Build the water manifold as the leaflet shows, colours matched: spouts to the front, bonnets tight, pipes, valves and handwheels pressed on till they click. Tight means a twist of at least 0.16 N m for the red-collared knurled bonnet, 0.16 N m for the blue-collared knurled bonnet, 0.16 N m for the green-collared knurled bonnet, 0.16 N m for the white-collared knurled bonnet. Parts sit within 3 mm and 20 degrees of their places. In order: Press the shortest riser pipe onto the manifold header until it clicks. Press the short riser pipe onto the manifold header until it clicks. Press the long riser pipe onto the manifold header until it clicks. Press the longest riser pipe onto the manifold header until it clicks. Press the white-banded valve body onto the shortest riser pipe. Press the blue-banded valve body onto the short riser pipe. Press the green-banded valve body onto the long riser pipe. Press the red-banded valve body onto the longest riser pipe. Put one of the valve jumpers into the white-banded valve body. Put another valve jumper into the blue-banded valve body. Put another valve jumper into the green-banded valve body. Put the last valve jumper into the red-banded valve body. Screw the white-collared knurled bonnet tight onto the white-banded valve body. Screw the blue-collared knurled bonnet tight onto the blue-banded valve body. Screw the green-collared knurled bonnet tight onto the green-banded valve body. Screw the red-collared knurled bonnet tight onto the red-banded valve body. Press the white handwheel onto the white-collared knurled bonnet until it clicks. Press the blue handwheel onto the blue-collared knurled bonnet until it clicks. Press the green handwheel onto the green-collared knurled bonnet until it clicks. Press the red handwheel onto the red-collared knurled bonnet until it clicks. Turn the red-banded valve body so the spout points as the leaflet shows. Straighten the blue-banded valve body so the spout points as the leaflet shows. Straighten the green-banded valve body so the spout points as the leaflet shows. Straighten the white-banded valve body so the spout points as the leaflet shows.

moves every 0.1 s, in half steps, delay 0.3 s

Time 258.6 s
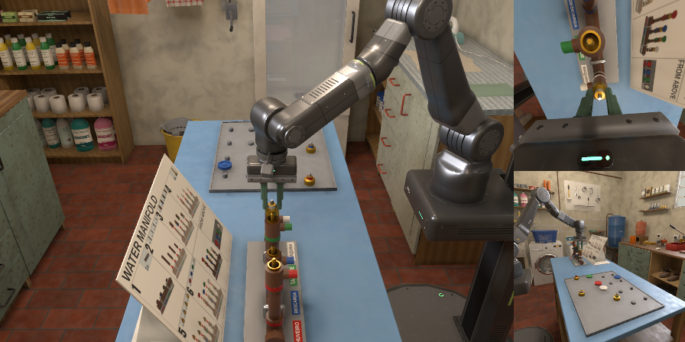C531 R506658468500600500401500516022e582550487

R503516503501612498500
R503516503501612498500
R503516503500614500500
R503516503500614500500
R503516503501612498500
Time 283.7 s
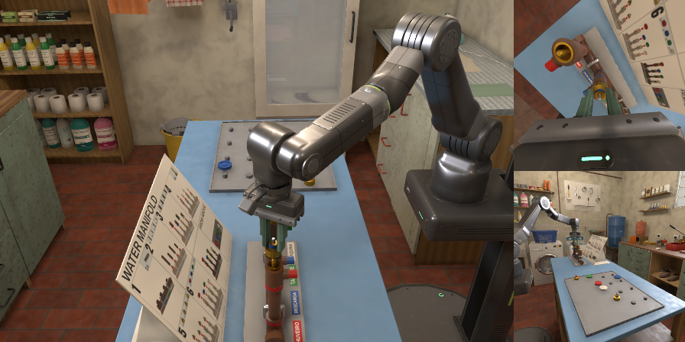C531 R505652425500600500417500556022e581560467

R503514503501610498500
R503514503501610498500
R503514503501610498500
R503514503500610500500
R503514503500610500500
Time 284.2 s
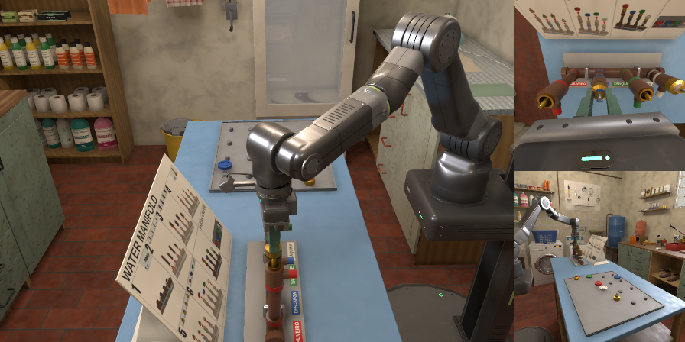C531 R505652425500600500503500600022e581561467

R503514503501610498500
R503514503499610497500
R503514503500610500500
R504514502500610500500
R504514502500602500500
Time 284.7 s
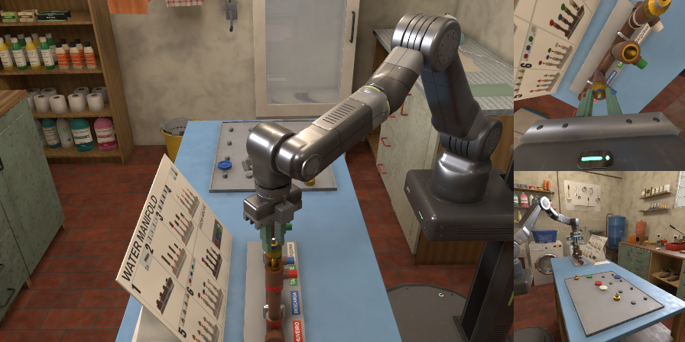C531 R505652425500600500580500560022e581561467

R503514503501564498500
R503514503501524498500
R504514502500506500500
R504514502
hold
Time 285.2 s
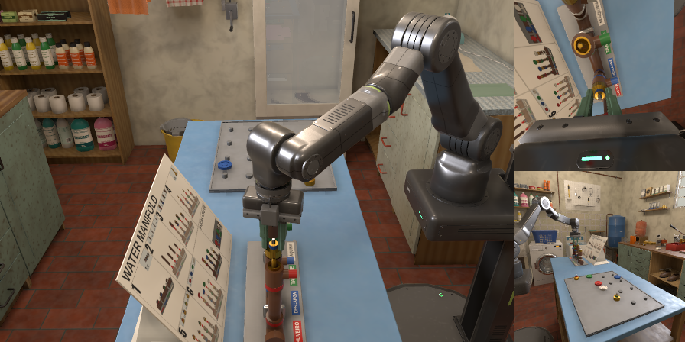C531 R505652426500600500597500477022e581561467

hold
R503508503
R503502503
R502496501
R502492501500494500500
R503492503500456500500
R503494503500416500500
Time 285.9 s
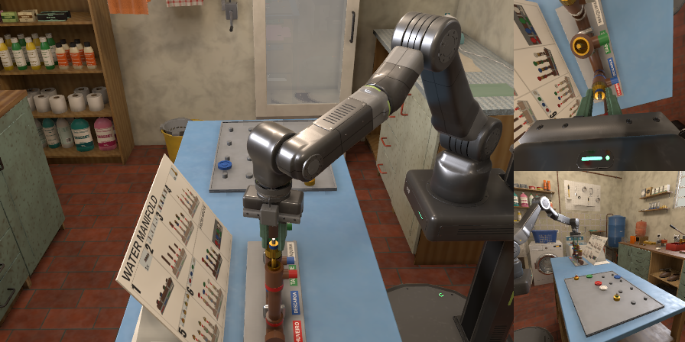C531 R505652426499600500597501476022e581560467

R503498503500398500500
R502498501500394500500
R502498501500392500500
R501498503500392500500
R503498503501394498500
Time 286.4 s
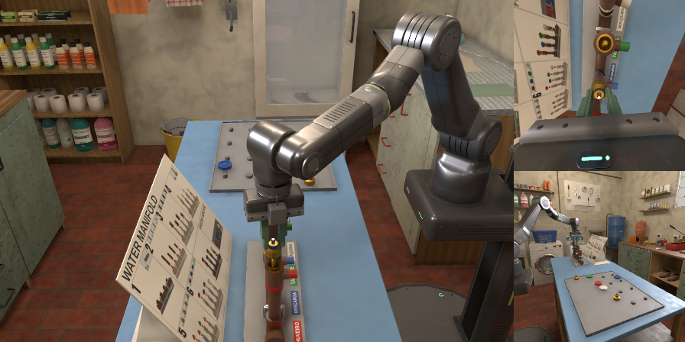C531 R505652426500600500596500527022e581560468

R503498503501394498500
R502500501500392500500
R502498501500392500500
R503498503500394500500
R503498503500394500500
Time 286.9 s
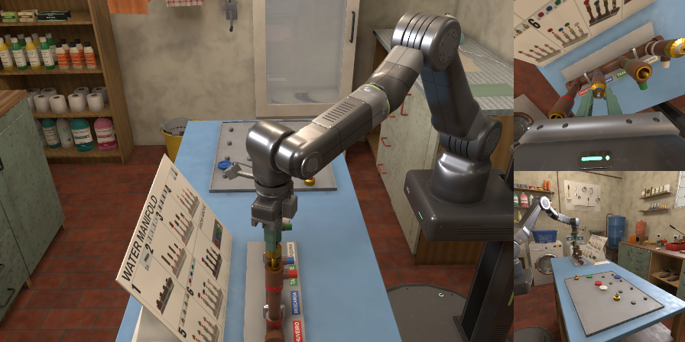C531 R505651426500600500529500596022e581560468

R501498503500392500500
R502498501500392500500
R502498501500394500500
R502498501500394500500
R501498503500392500500
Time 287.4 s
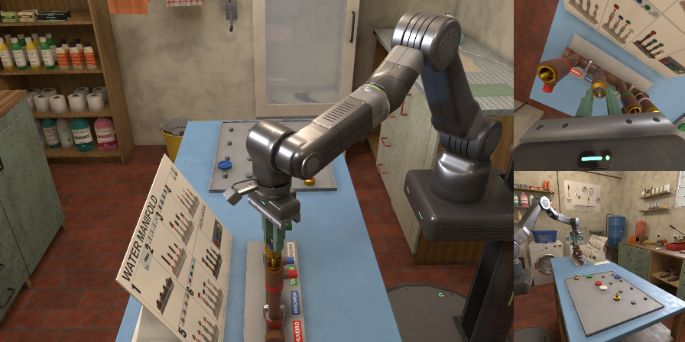C531 R505651426500600500443500582022e581560468

R503500503500392500500
R503498503500392500500
R502498501500394500500
R502498501500394500500
R501498503500392500500
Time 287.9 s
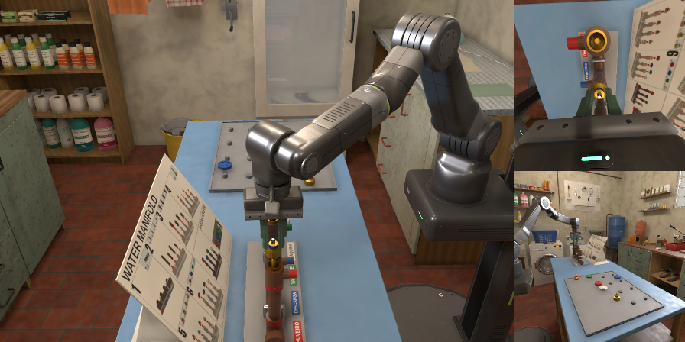C531 R505652426500600500401500486022e581560468

R503498503500392500500
R503498503498400499500
R502504501498438499500
R502510501499478502500
R502514501
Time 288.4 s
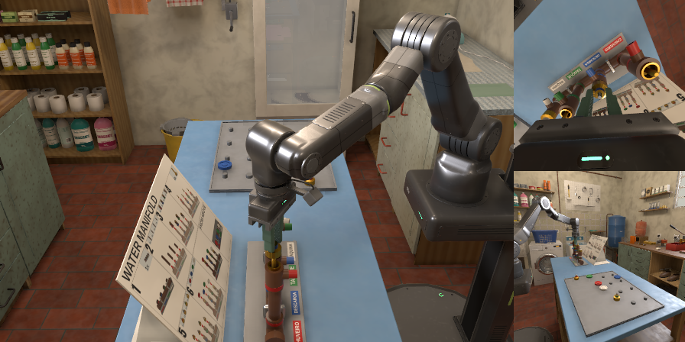C531 R505652426500600501458501409022e581560468

R503514503500508500500
R501516503501546498500
R504516502501586498500
R504516502500604500500
R503516503500608500500
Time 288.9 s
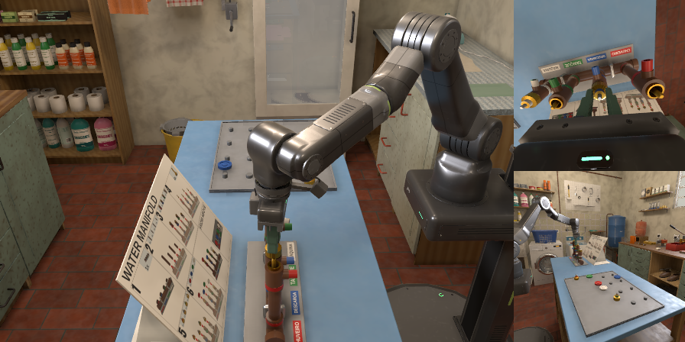C531 R505652426499600500483500401022e581560467

R501516503500610500500
R501516503501610498500
R501516503501610498500
R503516503500610500500
R503516503500610500500
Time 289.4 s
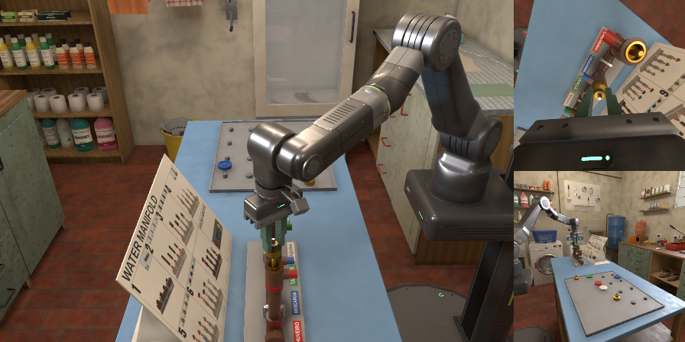C531 R505652426499600500413500451022e581561467

R501516503500610500500
R501516503500610500500
R503516503501610498500
R503516503501610498500
R503516503500610500500
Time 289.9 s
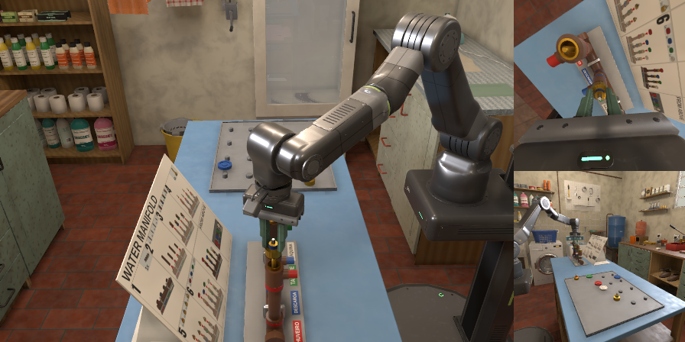C531 R505653425500600500408500538022e581561467

R503516503500610500500
R503516503501610498500
R503516503501610498500
R503516503501610498500
R503516503501610498500
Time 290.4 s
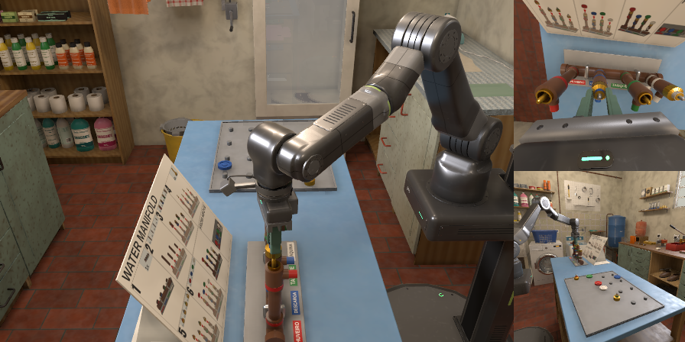C531 R505653425499600500493500600022e581561467

R503516503500610500500
R503516503500608500500
R503516503499608497500
R503516503499610497500
R503516503501604498500
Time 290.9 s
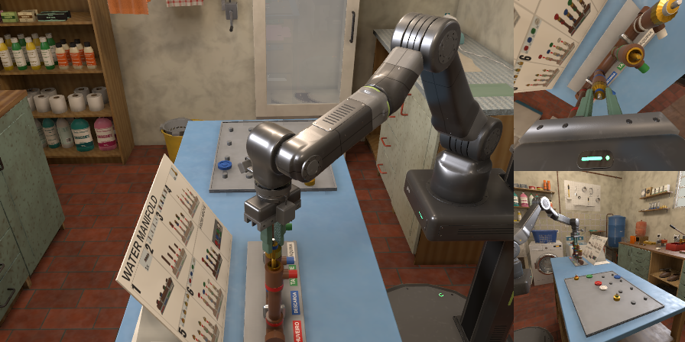C531 R505653425499600500580501560022e581561467

R503516503500566500500
hold
R503516503501506498500
hold
hold
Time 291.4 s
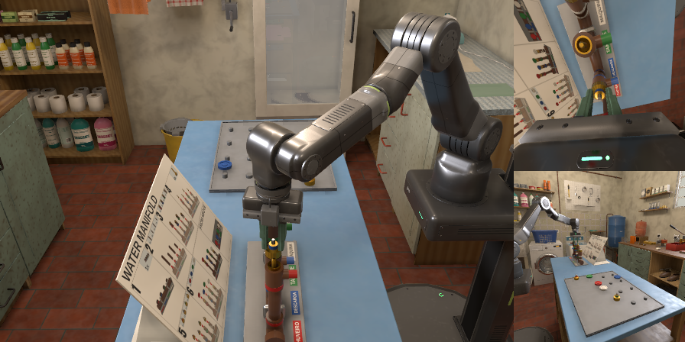C531 R505653426499600499597500478022e581561467

R504510502
R504502502
R503496503
R503492503500494500500
R503492503500456500500
R504494502500416500500
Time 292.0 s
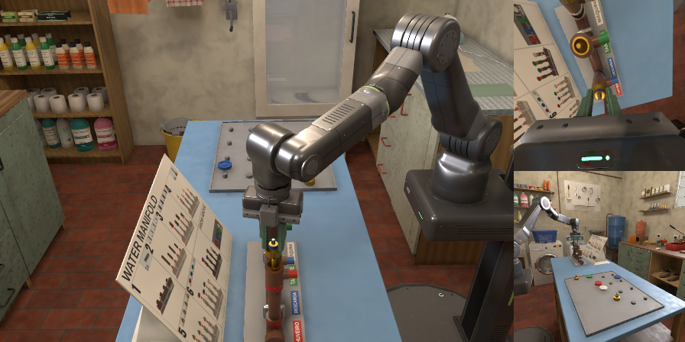C531 R505653425500600500597500476023e581561467

R502498501500398500500
R501498503500394500500
R503498503500392500500
R503498503500392500500
R502498501500392500500
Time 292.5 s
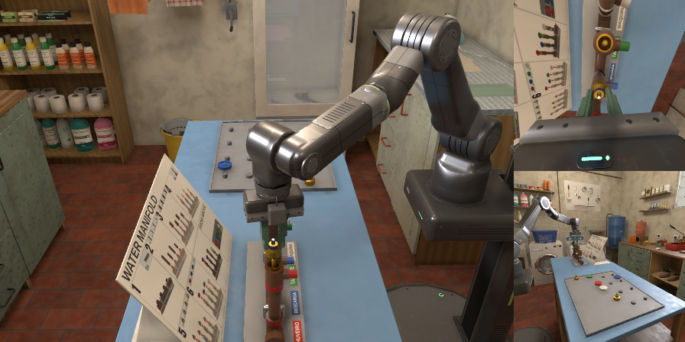C531 R505652425500600500596500526022e581560468

R502498501500392500500
R502500501500394500500
R503498503500394500500
R503498503500392500500
R501498503500392500500
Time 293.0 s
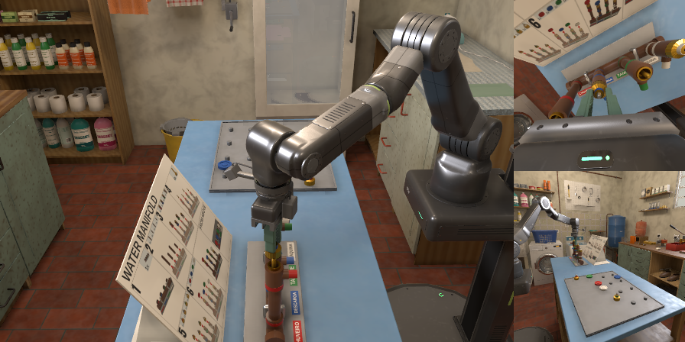C531 R505652426500600500529500596022e581560468

R502500501500394500500
R502498501500394500500
R504498502500392500500
R503498503500392500500
R501498503500392500500
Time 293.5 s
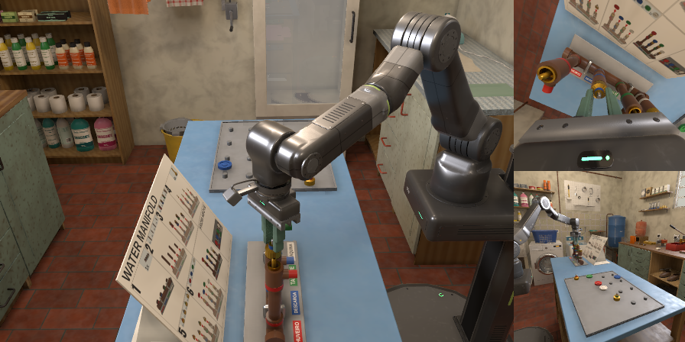C531 R505652426500600500435500576022e581560468

R501498503500394500500
R501498503500394500500
R504498502500392500500
R502498501500392500500
R502498501500394500500
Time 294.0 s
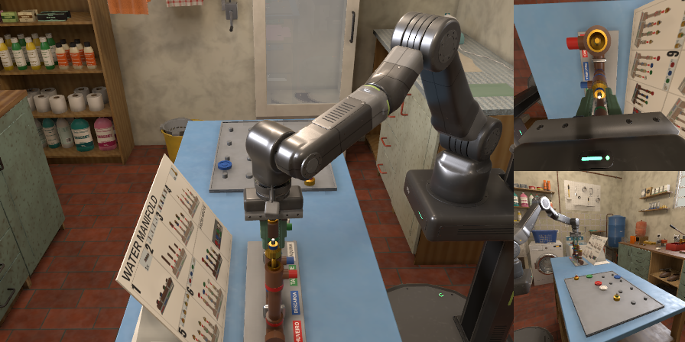C531 R505652426500600500401500486022e581560468

R501498503500394500500
R503500503499400502500
R503506503499436502500
R504510502
R502512501
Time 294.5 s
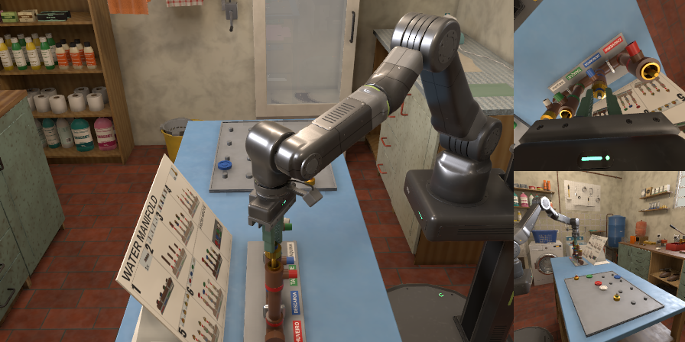C531 R505652426500600501458501409022e581561467

R502514501500508500500
R502516501499542497500
R502516501499580497500
R502516501500600500500
R501516503500604500500
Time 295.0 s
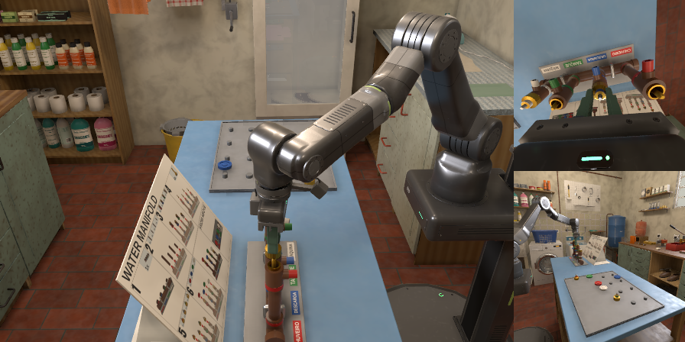C531 R505653426499600500483500401022e581560467

R501516503500604500500
R501516503500604500500
R501516503500604500500
R501516503500604500500
R501516503501604498500
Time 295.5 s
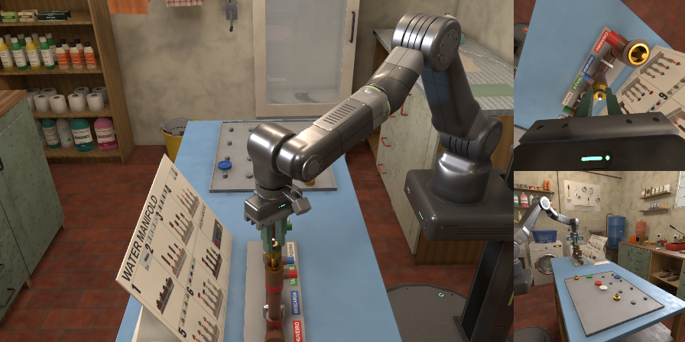C531 R505653426500600500415500447022e581561467

R500516504501602498500
R500516504500602500500
R502516505500604500500
R502516505501604498500
R500516504501604498500
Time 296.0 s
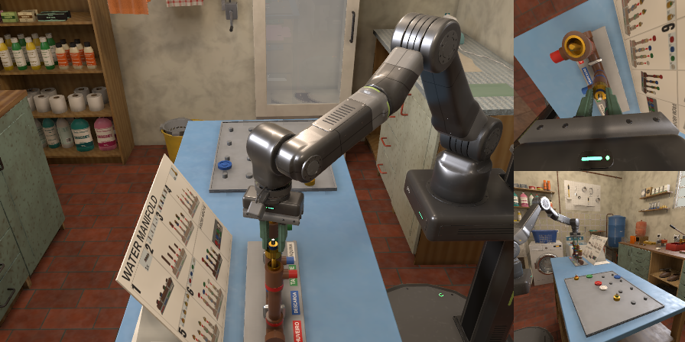C531 R505653425500600500407500537022e581561467

R503516503501604498500
R503516503501604498500
R503516503501604498500
R503516503501604498500
R503516503501604498500
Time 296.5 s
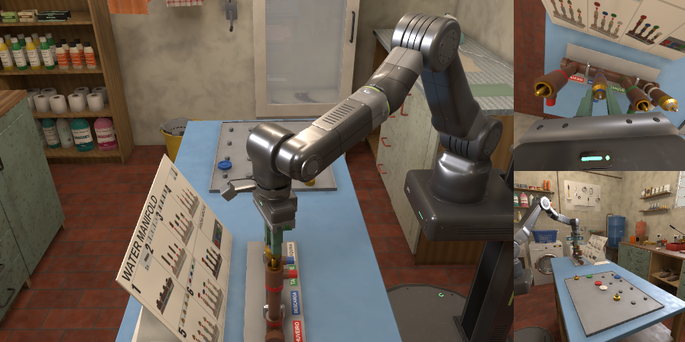C531 R505653425500600499476501597022e581561467

R503516503501596498500
R503510503501562498500
R505504504
R505500504
R503496503500502500477
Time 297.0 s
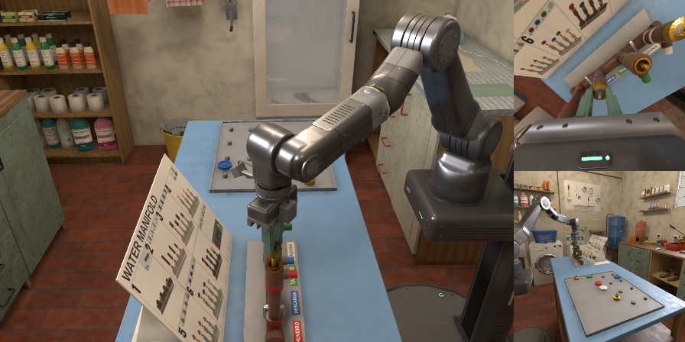C531 R505653425499600500563501578022e581561467

R503496503
hold
hold
hold
hold
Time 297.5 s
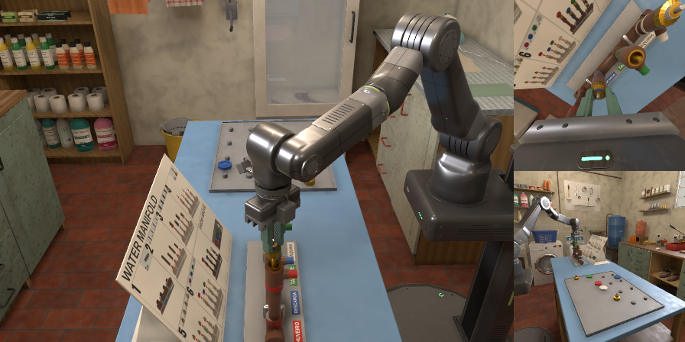C531 R505653426500600500571500571022e581560468

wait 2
R502508501
R502518501
R502528501
R503536503501508498500
R503534503501546498500
R503534503501588498500
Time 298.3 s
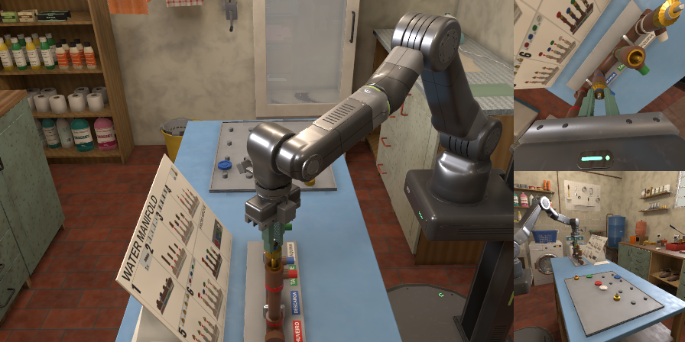C531 R505653425499600500571501570017e581560467

R504536502501606498500
R502534501501604498500
R502534501501568498500
hold
R502534501500506500500
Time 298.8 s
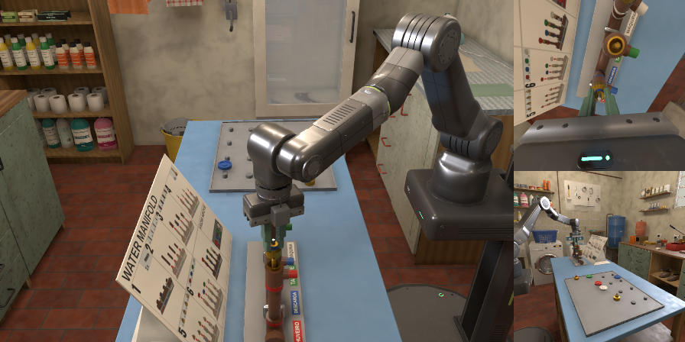C531 R505653426499600500594501535017e580561467

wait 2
R502530501
R502524501
R502518501
R502514501500502500510
R503512503500502500507
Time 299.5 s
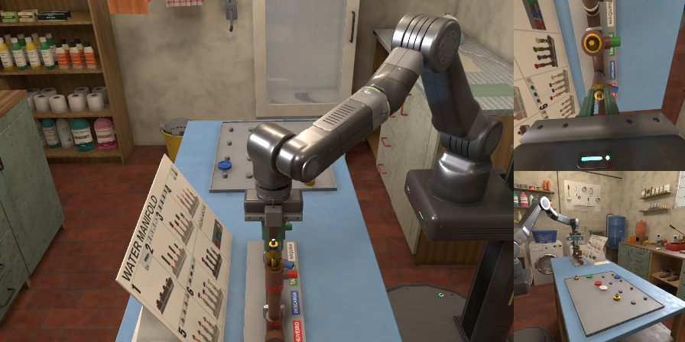C531 R505653426499600500600501497017e580561467

hold
hold
R502512501
hold
hold
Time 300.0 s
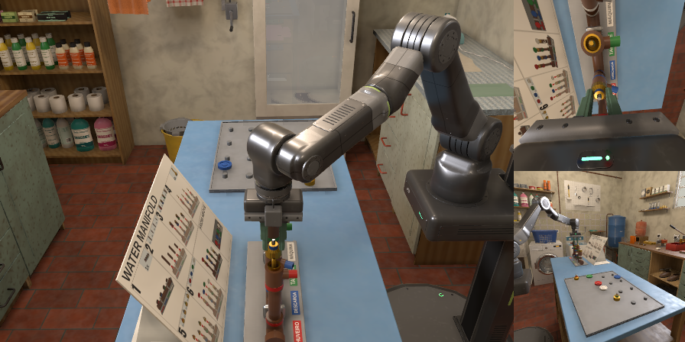C531 R505653426500600500600500496023e581561467

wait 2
R501480503
R500450504500498500510
R502430516500490500500
R504436536500480500500
R502458568498474499500
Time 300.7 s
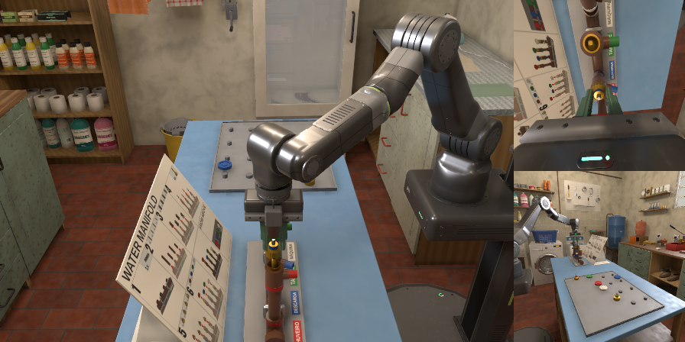C531 R505653426500600500600500496024e581560467

R502482596500470500500
R501502608500468500500
R503512607500466500500
R503518607500466500500
R503520609500466500500
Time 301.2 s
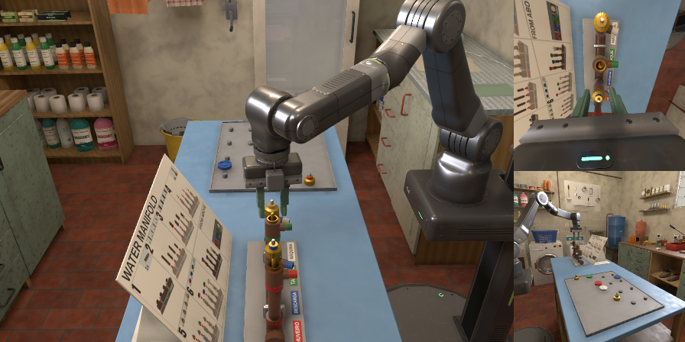C531 R505639439500600500599500514034e585553477

R503520609500468500500
R503520609502468501500
R503520609502466501500
R503520607500466500500
R503522607500468500500
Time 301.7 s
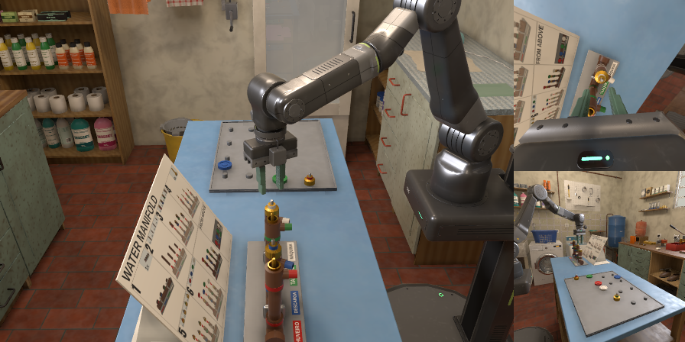C531 R505644468500600499590500544034e586547490

R503522607502468501500
R503520609502468501500
R503518609500466500500
R503520607500466500500
R501522607502468501500
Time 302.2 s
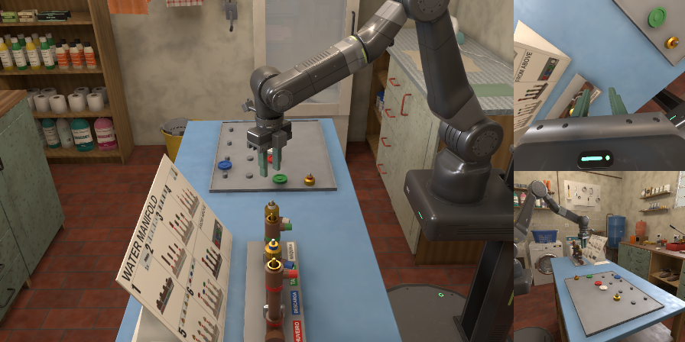C531 R505650497500600500572500570034e585545502

R501520607502468501500
R503520607502466501500
R503520607502466501500
R502520605500468500500
R502520605500468500500
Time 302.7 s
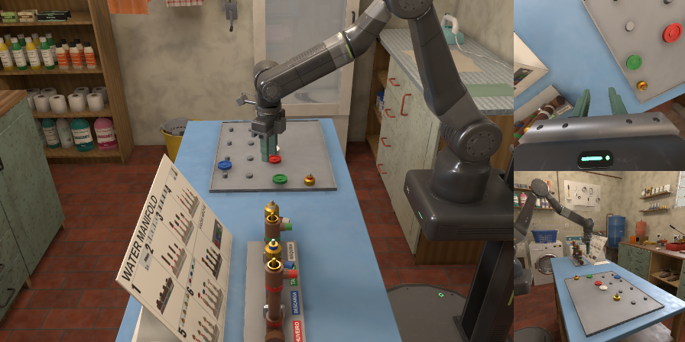C531 R506656526500600499547500588034e582546514

R501522607502466501500
R503520607502466501500
R501520607502468501500
R502520605502468501500
R502520605503466499500
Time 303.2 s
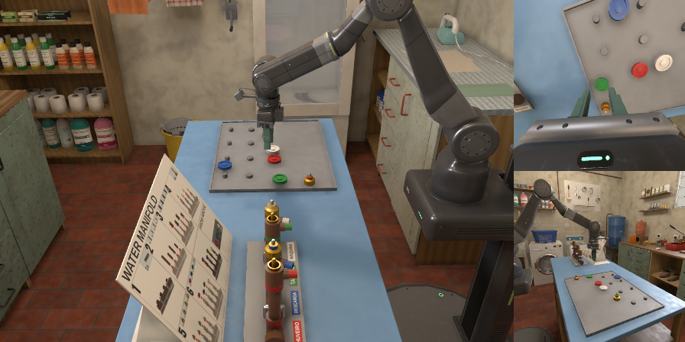C531 R506662555500600499517501599034e576550527

R504520606500466500500
R502522605500468500500
R501520607502468501500
R502520605502466501500
R502520605502466501500
